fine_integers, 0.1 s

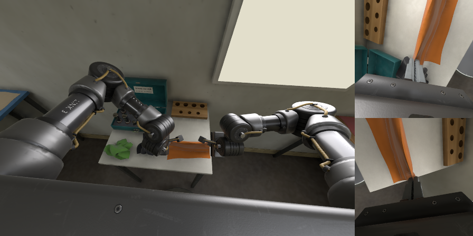R 414 -141 111, 44 14 -89, 89 4 45, 2. L 406 78 111, 45 -13 -88, -89 -5 -45, 2. Base. Head 5 55. Camera 121 5 741, 57 5 -82, 9 -100 0
41422,-14052,11108,19401,20823,6027,219,40562,7824,11119,-20256,19964,-6258,207,0,0,0,855,9594

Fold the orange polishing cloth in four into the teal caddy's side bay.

41925,-14112,13679,19708,21590,5433,0,40681,7748,13625,-21068,20250,-5814,0,-12,0,2,869,9594
